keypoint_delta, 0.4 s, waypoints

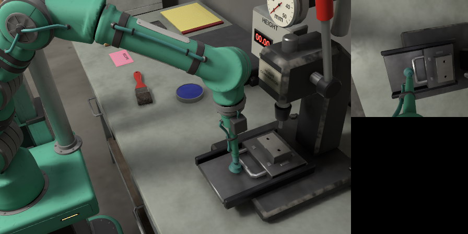R 90 691 642, 9 100 4, 92 -9 38, 40. Camera 747, -6 62 78, 100 10 0

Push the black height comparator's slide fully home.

R519500508502500500502499500
